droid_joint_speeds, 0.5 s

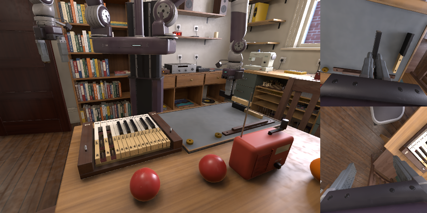R joints 6 13 23 123 0 21 -6, 346 -219 296, 0 0 -100, 0 100 0, 94. L joints 92 43 33 96 -5 8 -48, 45 535 132, -1 0 -100, -63 78 1, 10. Torso joints 825. Base. Camera 861 391 341, -90 -25 -36, -27 96 1

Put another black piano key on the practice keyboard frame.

[0.00, -0.01, 0.01, -0.01, 0.00, 0.00, 0.00, 0.00, -0.59, -0.24, 0.30, 0.40, 0.16, -0.46, 0.43, 1.00, 0.001, 0.000, 0.000, 0.000]
